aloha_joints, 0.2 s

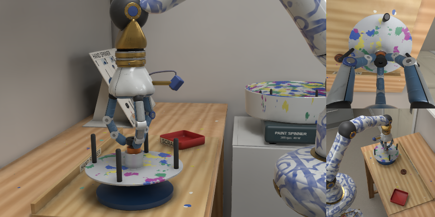R joints -10 30 9 87 -4 64 -36, 542 141 128, 0 1 -100, 57 82 1, 25, tips 0 -20 145, 18 10 146, -18 10 145. Torso joints 515. Camera 436 918 351, 6 -98 -20, -100 -5 -2
[-0.168, 0.516, 0.158, 1.522, -0.074, 1.111, -0.620, 0.17, 0.000, -0.020, 0.145, 0.018, 0.010, 0.146, -0.018, 0.010, 0.145, 0.515]

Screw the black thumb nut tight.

[-0.237, 0.513, 0.062, 1.517, -0.022, 1.116, -0.196, 0.07, 0.000, -0.001, 0.135, -0.008, -0.005, 0.129, 0.004, -0.002, 0.131, 0.515]
